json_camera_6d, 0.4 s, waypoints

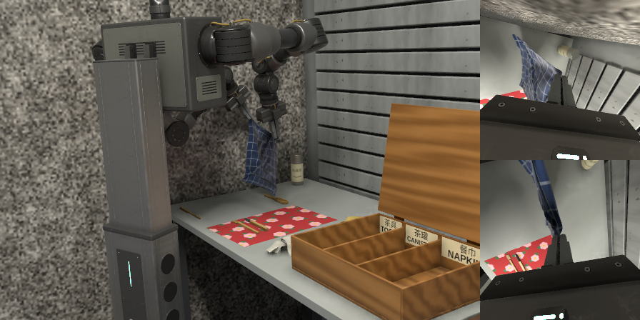R 138 -99 2162, 20 88 43, 85 -37 37, 3. L 35 -184 2311, 53 71 47, 70 -68 23, 2. Base. Camera 639, -6 -98 -21
{"right": {"position": [0.138, -0.099, 2.162], "rotation": [-0.488, -0.290, 0.823, 0.851, -0.371, 0.373], "gripper": 0.003}, "left": {"position": [0.035, -0.184, 2.311], "rotation": [-0.484, -0.207, 0.850, 0.698, -0.677, 0.233], "gripper": 0.002}, "base": [0.000, 0.000, 0.000]}

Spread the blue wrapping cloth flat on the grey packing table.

{"right": {"position": [0.138, -0.099, 2.162], "rotation": [-0.487, -0.290, 0.824, 0.851, -0.371, 0.373], "gripper": 0.002}, "left": {"position": [0.035, -0.184, 2.311], "rotation": [-0.484, -0.207, 0.850, 0.697, -0.678, 0.232], "gripper": 0.000}, "base": [0.000, 0.000, 0.000]}
